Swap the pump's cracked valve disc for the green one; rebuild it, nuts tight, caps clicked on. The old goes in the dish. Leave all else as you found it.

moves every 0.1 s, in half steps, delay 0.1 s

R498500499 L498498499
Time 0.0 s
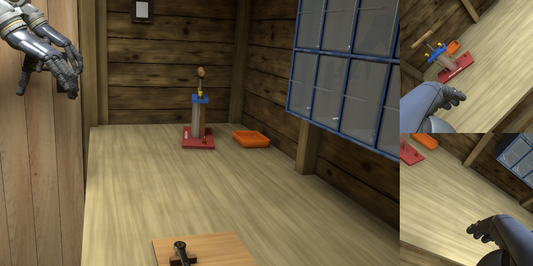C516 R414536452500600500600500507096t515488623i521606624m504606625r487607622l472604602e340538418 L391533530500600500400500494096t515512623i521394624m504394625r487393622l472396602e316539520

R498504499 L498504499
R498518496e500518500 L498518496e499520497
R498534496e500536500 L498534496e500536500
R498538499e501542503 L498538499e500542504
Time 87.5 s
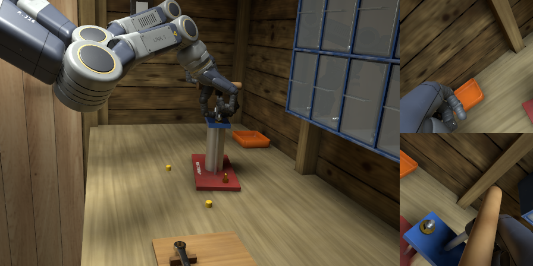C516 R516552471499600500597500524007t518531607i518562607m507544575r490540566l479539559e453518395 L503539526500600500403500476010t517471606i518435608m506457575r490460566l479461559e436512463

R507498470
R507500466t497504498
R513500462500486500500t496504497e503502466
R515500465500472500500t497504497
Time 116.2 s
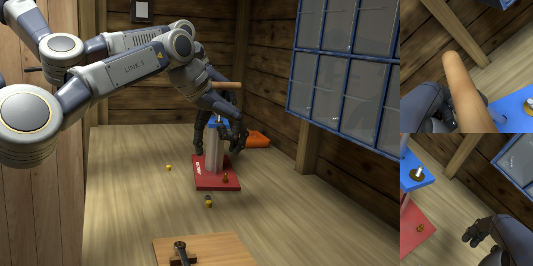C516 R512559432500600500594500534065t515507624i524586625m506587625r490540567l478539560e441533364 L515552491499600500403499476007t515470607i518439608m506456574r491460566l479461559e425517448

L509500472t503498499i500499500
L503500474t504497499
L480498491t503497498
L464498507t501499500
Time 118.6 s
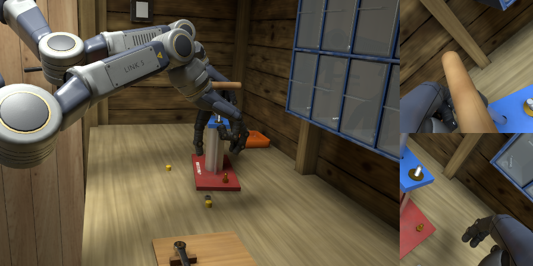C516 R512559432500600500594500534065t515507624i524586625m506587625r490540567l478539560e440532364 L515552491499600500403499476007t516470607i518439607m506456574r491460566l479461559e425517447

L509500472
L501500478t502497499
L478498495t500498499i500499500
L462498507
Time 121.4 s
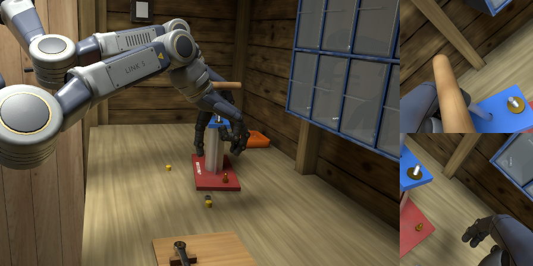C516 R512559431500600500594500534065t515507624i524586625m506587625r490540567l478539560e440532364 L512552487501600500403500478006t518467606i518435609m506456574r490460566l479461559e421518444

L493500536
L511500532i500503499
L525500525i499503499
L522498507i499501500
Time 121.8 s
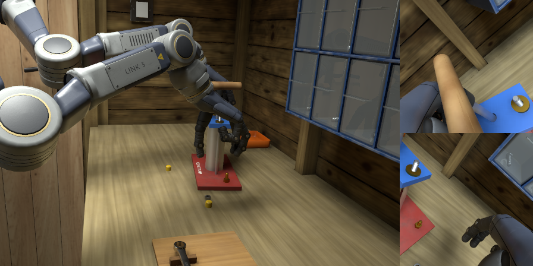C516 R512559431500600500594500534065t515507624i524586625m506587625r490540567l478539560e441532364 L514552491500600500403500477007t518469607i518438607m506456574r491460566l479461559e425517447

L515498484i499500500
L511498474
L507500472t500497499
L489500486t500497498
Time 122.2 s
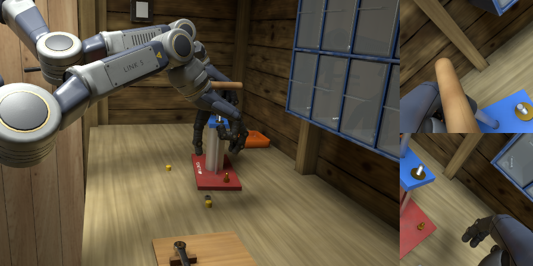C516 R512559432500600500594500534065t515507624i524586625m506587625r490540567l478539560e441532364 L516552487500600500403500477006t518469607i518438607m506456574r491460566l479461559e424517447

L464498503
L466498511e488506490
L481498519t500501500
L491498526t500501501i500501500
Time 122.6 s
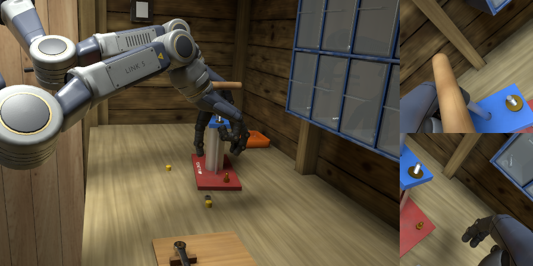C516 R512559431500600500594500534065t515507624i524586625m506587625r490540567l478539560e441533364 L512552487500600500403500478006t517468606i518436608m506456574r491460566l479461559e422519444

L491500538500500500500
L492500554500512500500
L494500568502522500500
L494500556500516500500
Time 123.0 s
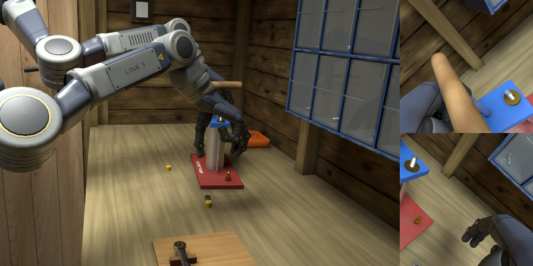C516 R512559431500600500594500533065t515507624i524586625m506587625r490540567l478539560e441533364 L512552493500600500401500488006t517468607i518438608m506456574r491460566l479461559e425519449

Li499501500
hold
hold
L499498516t500503500i498497500
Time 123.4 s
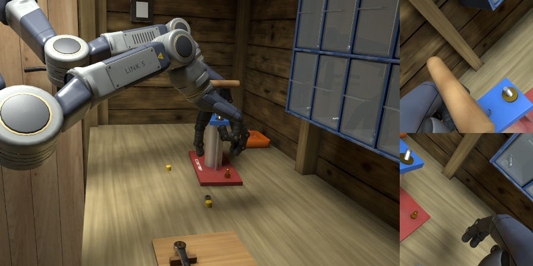C516 R512559431500600500594500534065t515507624i524586625m506587625r490540567l478539560e441533364 L511552495500600499400500491006t517468607i518438608m506456574r491460566l479461559e426518450

L503500518502500500500
L503500526500512500500i499496500
L501500524500524500500i499499500
L497500516500518498500i500500499
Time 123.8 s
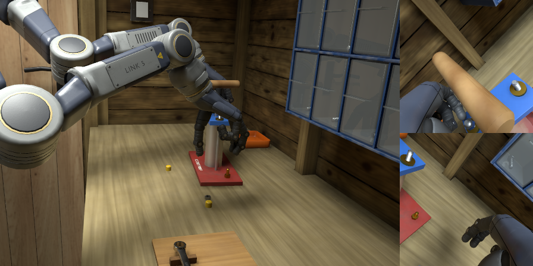C516 R512559432500600500594500534065t515507624i524586625m506587625r490540567l478539560e441533364 L512552500500600500400500500011t517471607i517434608m506456574r491460566l479461559e429518454

Li500501500
hold
hold
L498500502
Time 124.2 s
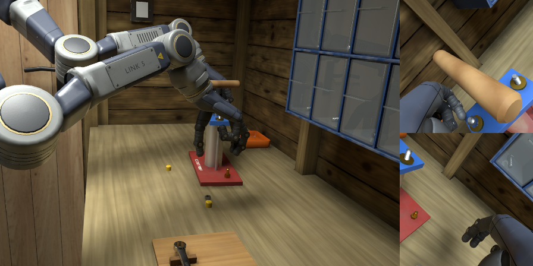C516 R512559431500600500594500534065t515507624i524586625m506587625r490540567l478539560e441533364 L512552500501600500400501502011t517471607i517435608m506456574r491460566l479461559e429518455

hold
L498498494500494500500
L501494480500486500500e493492482
L501494478500486500500
L500496488500492500500
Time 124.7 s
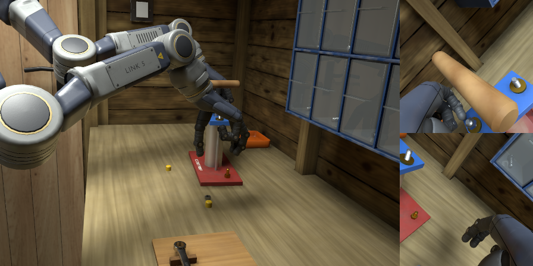C516 R512559432500600500594500534065t515507624i524586625m506587625r490540567l478539560e441532364 L513552498500600500400500496011t517471607i517435608m506456574r491460566l479461559e428517452

hold
hold
Lt500495500i500505500
hold
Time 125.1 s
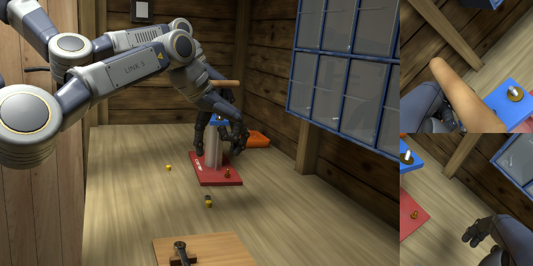C516 R512559432500600500594500534065t515507624i524586625m506587625r490540567l478539560e440532364 L513552497500600500400500494010t517471607i517435608m506456574r491460566l479461559e428517451

Li501505500
Lt500501500i501505500
Lt500503500i501505500
Li500505500
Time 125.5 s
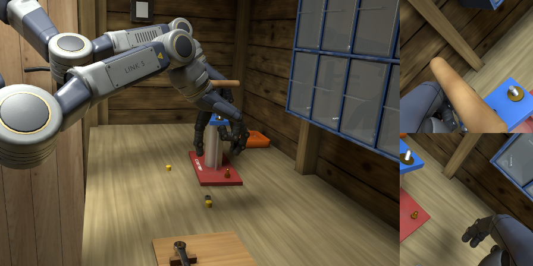C516 R512559431500600500594500534065t515507624i524586625m506587625r490540567l478539560e440532364 L513552497500600500400500494004t517468607i519441608m506456574r491460566l479461559e428517451

Lt500500499i500501499
Lt501496498i501503497m500500498r500500498l500500499
Lt501493497i501505496m500500497r500500497l500500497
Lt501493497i501506496m500500497l501500497
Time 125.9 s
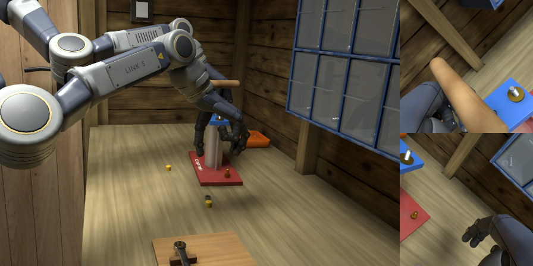C516 R512559432500600500594500534065t515507624i524586625m506587625r490540567l478539560e440532364 L513552497500600500400500494003t518468606i519443607m506456573r491460565l479461559e428517451

L496498500t500494498i501507497m500500497r500500497
L496494500m500500497r499500497l501499498
L498492502m500500497l500500498
L498490502i502508495m500500497r500500497l500500498
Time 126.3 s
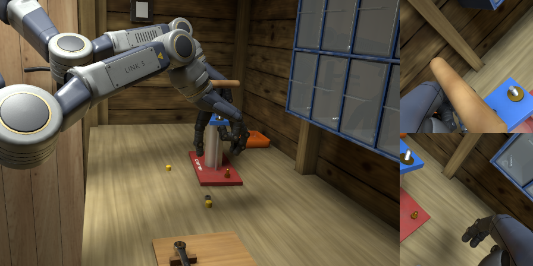C516 R512559432500600500594500534065t515507624i524586625m506587625r490540567l478539560e440532364 L513551497500600500400500494002t518466606i519443609m506456570r490460562l479460555e428517451

L498486500m500500497l500500498
L496482500i501508495m500500497r500499497l500499498
L496478500t501493496i501509495m500500497l500499498
L496480500t501495498i500504499m500500497r500499498l500499498
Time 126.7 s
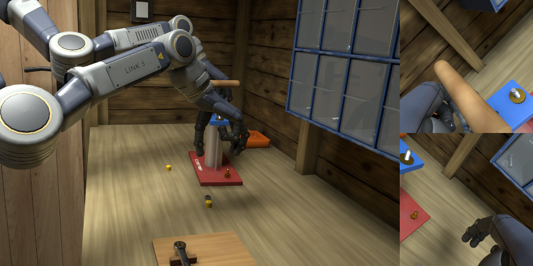C516 R512559432500600500594500534065t515507624i524586625m506587625r490540567l478539560e440532364 L513549497500600500400500494000t518463605i520449604m506456566r490459559l479460553e428516451

L498486502m500499498r500499498
Lt499500502i499499503m500500510r500501508l500502507
L498498502t499498502
Lt500497502
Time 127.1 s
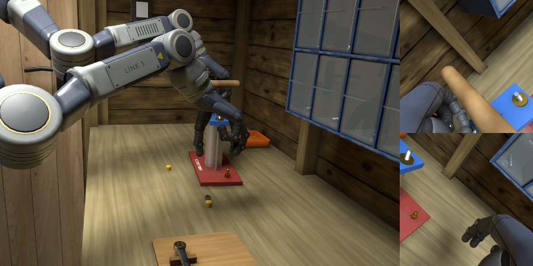C516 R512559432500600500594500534065t515507624i524586625m506587625r490540567l478539560e440532364 L513546497500600500400500494000t518462606i519449607m507457569r490460561l478461555e429515451

Lt500500501i499496501m500500502
L489498516500492500500t501507501i499489500m500500501
L481500535500482500500t500508501
L481512537500482500500t500506499i499493500
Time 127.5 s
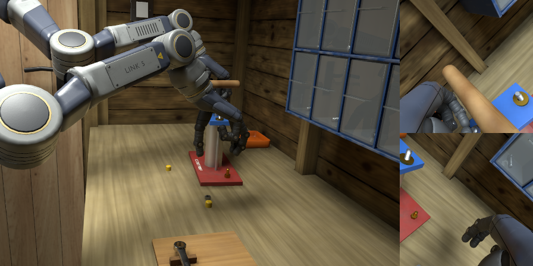C516 R512559431500600500594500534065t515507624i524586625m506587625r490540567l478539560e440532364 L512546499500600500401500490000t518464607i518442608m507457574r490460566l478461559e429516451

L487526524500488500500
L492526512
L496518506500498500500
L496508502
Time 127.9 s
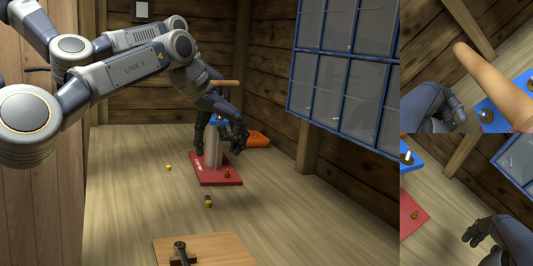C516 R512559432500600500594500534065t515507624i524586625m506587625r490540567l478539560e441532364 L509551504500600500402500482006t517468606i518438608m507457575r490460566l478461559e427519452

hold
L498498500
hold
Lt500502500i500498500
L506498488500510500500t500503500i500497500
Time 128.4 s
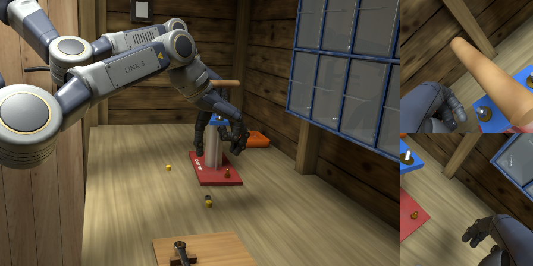C516 R512559432500600500594500534065t515507624i524586625m506587625r490540567l478539560e440532364 L509552504500600500402500482006t517469606i518438608m507457575r490460566l478461559e427519452

L519498473500522500500
L519498467500522500500
L509498470e500492492
L499500482
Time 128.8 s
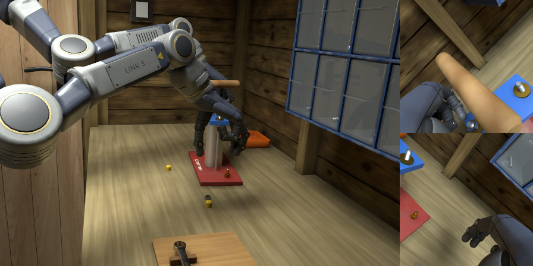C516 R512559432500600500594500534065t515507624i524586625m506587625r490540567l478539560e441533364 L513552498500600500400500494010t517471606i518435608m507457575r490460566l478461559e428517452

hold
L496498500
Lt500499500i500502500
Lt500495500i500505500
hold
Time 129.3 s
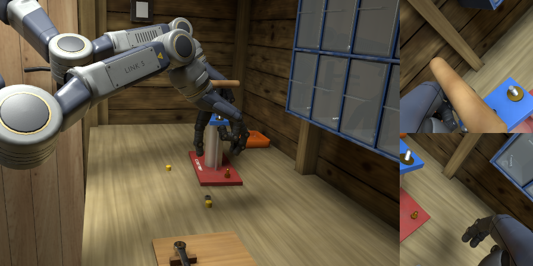C516 R512559432500600500594500534065t515507624i524586625m506587625r490540567l478539560e441533364 L513552497500600500400500494009t517471606i518436608m507457575r490460566l478461559e428517452

Li501505500
Lt500499500i501505500
Lt500503500i501505500
Lt500502500i500501500
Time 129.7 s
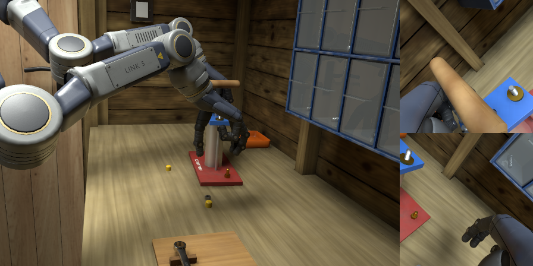C516 R512559431500600500594500534065t515507624i524586625m506587625r490540567l478539560e441533364 L513552497500600500400500494003t517467606i519442608m507457575r490460566l478461559e428517452

L498500500t500499499i500502498m500500499
Lt501495498i501504497m500500497r500500497l501499498
Lt501493497i501506496l501499497
Lm500500497r500500497
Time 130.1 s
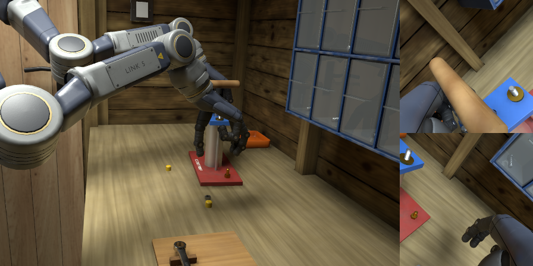C516 R512559432500600500594500534065t515507624i524586625m506587625r490540567l478539560e441533364 L513552497500600500400500494002t518467606i519443608m507456573r490460564l479461558e428517452

L498498500500490498500t500494498i501507497m500500497r500500497l501500498
L498498502500476498500m500500497r500500497l500500498
L498498502500468500500t501494497i501508496m500500497l500500498
L498500502500466500500m500500497r500500497l500500498
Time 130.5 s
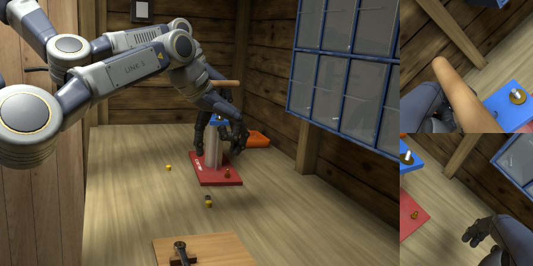C516 R512559431500600500594500534065t515507624i524586625m506587625r490540567l478539560e441533364 L513552497500600500402500482002t517466606i519443608m507456569r490460561l479460555e426518450

L498500502500466500500
L498500502500466500500m500500497r500499497l500499498
L498500502500466500500
L498500502500466500500m500500497l500499498e496492490
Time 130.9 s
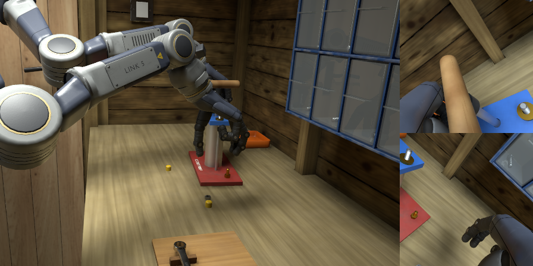C516 R512559431500600500594500534065t515507624i524586625m506587625r490540567l478539560e441533364 L513551497500600500409500458002t515467607i518442608m507456566r490460558l479460553e424518447

L496502504500464500500
L496502504500466500500m500499498r499499499l500499499
L496500506500476500500
hold
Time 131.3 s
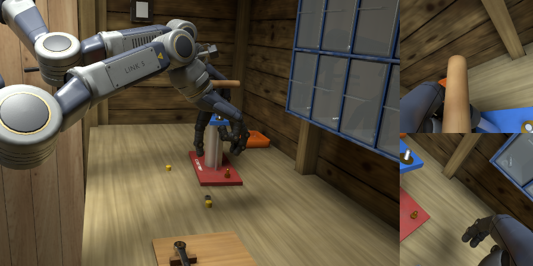C516 R512559431500600500594500534065t515507624i524586625m506587625r490540567l478539560e440532364 L513551496501600500422500437003t515467607i518442608m507456563r490459557l478459551e424517446

Lt504493496r500498499
hold
hold
L494498506
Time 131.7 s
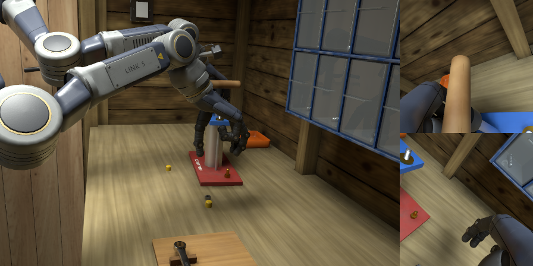C516 R512559431500600500594500534065t515507624i524586625m506587625r490540567l478539560e441532364 L513552496501600500424500436003t518467607i518443608m507455563r490457556l478458551e424517446

L494496504
L494492504
L494490504
L494484504500500500500
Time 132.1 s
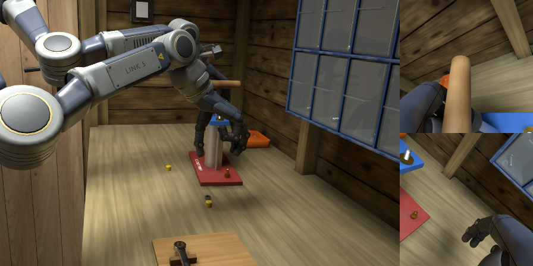C516 R512559431500600500594500534065t515507624i524586625m506587625r490540567l478539560e441533364 L513551496500600500424500435002t519466606i518443608m507455563r490457556l478458551e424517446

L494476504
L492474506t498494497
L496480502t499496498i501503499
L500488500500500500500t498503502i499497503m500500503r500501502l501501502
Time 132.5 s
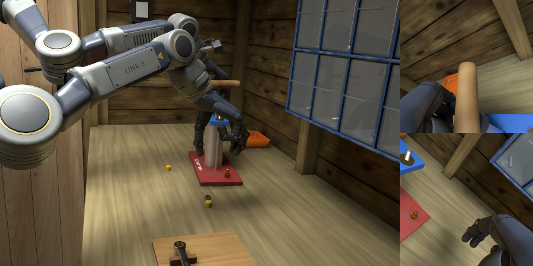C516 R512559432500600500594500534065t515507624i524586625m506587625r490540567l478539560e440532364 L512547497500600500424500435000t519461604i520449605m507455563r490457556l478458551e425515445

Lt499499503i500500503m499501512r500503510l501503509
Lt499498502
Lt500496501l500501506
L496498502500506500500t500507500i498489500
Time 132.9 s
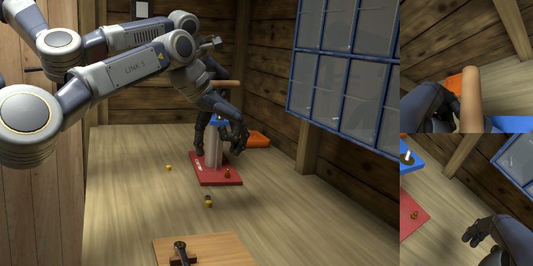C516 R512559432500600500594500534065t515507624i524586625m506587625r490540567l478539560e441532364 L513546497500600500424500435000t517461606i520448608m506457573r490460565l479462559e425515445

L496500502500518500500t500511501i498487500r500500501
L498500502500528500500
L498500502500532500500t500505500i499495500
L498502502498532500500
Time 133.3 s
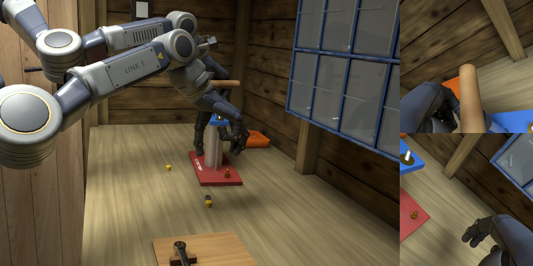C516 R512559431500600500594500534065t515507624i524586625m506587625r490540567l478539560e441532364 L513546497500600501415500448009t517470607i518436608m506456575r490460566l478461560e425515446

L498502500498532500500
L498504502500532498500
L496508504500532500500
L496512504500532500500e512498514
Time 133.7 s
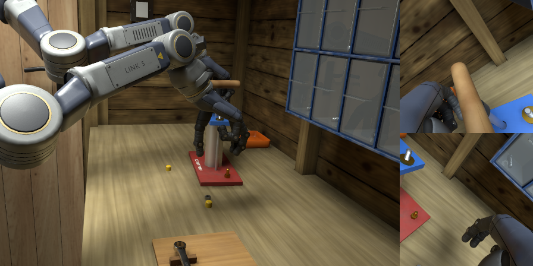C516 R512559431500600500594500534065t515507624i524586625m506587625r490540567l478539560e441532364 L513548497500600500405500470010t517471607i517435608m506456575r490460566l478461560e426516449

L498512504500532500500
L498512504498532500500
L496514506498532500500
L496510504500526498500
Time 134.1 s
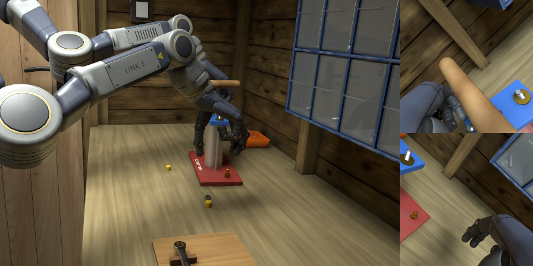C516 R512559431500600500594500534065t515507624i524586625m506587625r490540567l478539560e440532364 L513551498500600500400500494010t517471607i517435608m506456575r490460566l478461560e429517452

hold
L498500502500502500500
hold
hold
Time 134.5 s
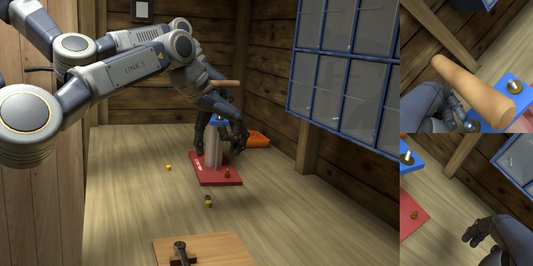C516 R512559431500600500594500534065t515507624i524586625m506587625r490540567l478539560e440532364 L513552498500600500400500503010t517471607i517435608m506456575r490460566l478461560e429517454

L498498498500488500500
L498500498500476500500
L496500498500472500500
L496500496500472500500
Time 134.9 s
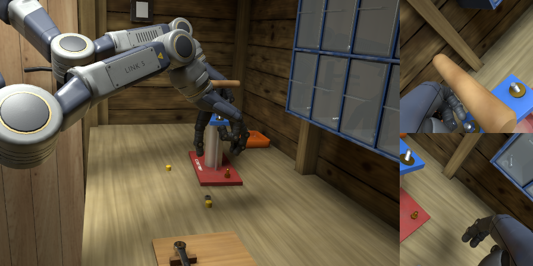C516 R512559432500600500594500534065t515507624i524586625m506587625r490540567l478539560e440532364 L513552498500600500400500491010t517471607i517435608m506456575r490460566l478461560e427518451

L498500496500470500500e491496482
L498500496500470500500
L498498498500472500500
L498498498502474500500
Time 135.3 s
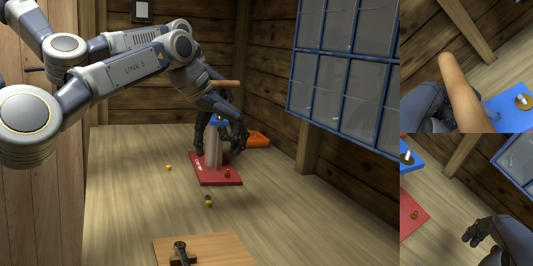C516 R512559431500600500594500534065t515507624i524586625m506587625r490540567l478539560e441533364 L513552497500600499405500469010t517471607i517435608m506456575r490460566l478461560e425517448

L498500498502484500500
hold
hold
Lt500496500i500504500
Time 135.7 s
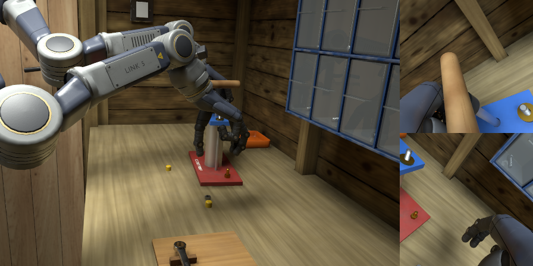C516 R512559431500600500594500534065t515507624i524586625m506587625r490540567l478539560e441533364 L513552497500600500408500460010t517471607i517435608m506456575r490460566l478461560e424518447

Lt500495500i501505500
Li501505500
Li501505500
Lt500502500i500505500
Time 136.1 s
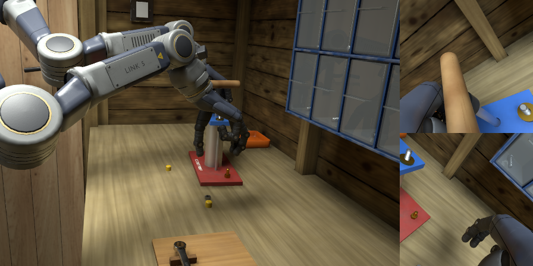C516 R512559431500600500594500534065t515507624i524586625m506587625r490540567l478539560e441533364 L513552497500600500408500460003t517467607i518440608m506457574r490460566l478461560e424518447

L498498502t500503500i500501500
Lt500498498i500503498m500500499r500500499l500500499
Lt501493496i501506495m500500497r500500497l501500497
Lt501490495i502509494
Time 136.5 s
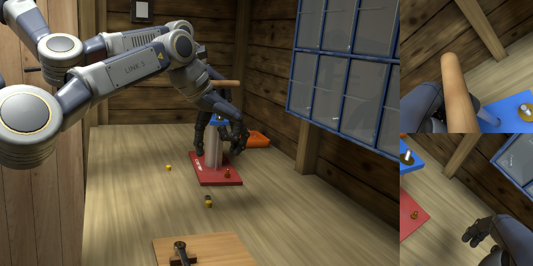C516 R512559431500600500594500534065t515507624i524586625m506587625r490540567l478539560e441533364 L513552497500600500408500460002t517467606i518442607m506457573r490460565l478461559e424517447

Lt501492496m500500497r500500497
Lt501491496i502510495m500500497r500500497l501499497
Lm500500497
L498496500m500500497r500500497
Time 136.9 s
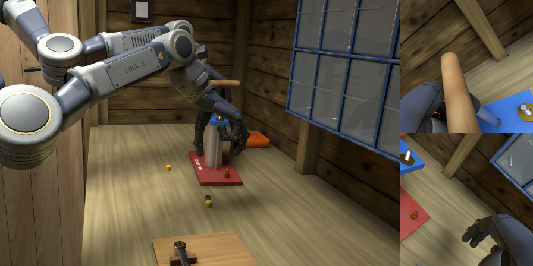C516 R512559431500600500594500534065t515507624i524586625m506587625r490540567l478539560e441533364 L513552497500600500408500460002t518466606i519442608m506456569r490460561l479460555e424517447

L498494500m500500497r500500497l500500498
L496492500
L496492502m500500497r500499497l500500498
L498494502
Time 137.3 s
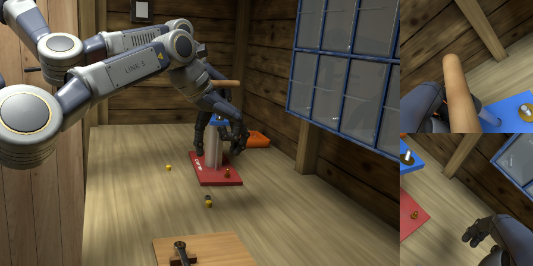C516 R512559431500600500594500534065t515507624i524586625m506587625r490540567l478539560e441533364 L512551497500600500408500460002t518466606i519442608m506456566r490460558l479460553e424517447

Lm500500497l500499499
L498498500
Lm500499498r499499499l500499499
hold
L498498500
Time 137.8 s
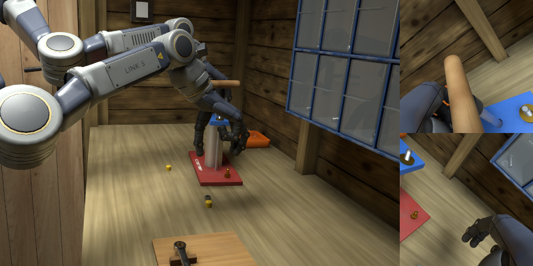C516 R512559431500600500594500534065t515507624i524586625m506587625r490540567l478539560e441533364 L513551497500600500408500460002t518466606i519442608m506456563r490458556l478459551e425517447

L498490502t500492496i501509495r500498499l500499499
L494480502
L474478499498502500500t500493496
L448482496498504500500i502508496e479502477
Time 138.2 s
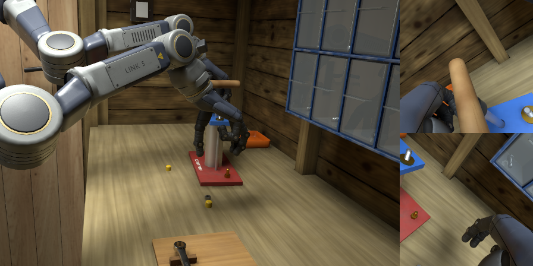C516 R512559432500600500594500534065t515507624i524586625m506587625r490540567l478539560e441533364 L511547497500600500408500461002t518466606i518442608m506455563r490457556l478458550e424516446

L422490495500506500500t501493497e463516473
L408502495500510500500e451528472
L412522495500510500500
L428540496500506500500
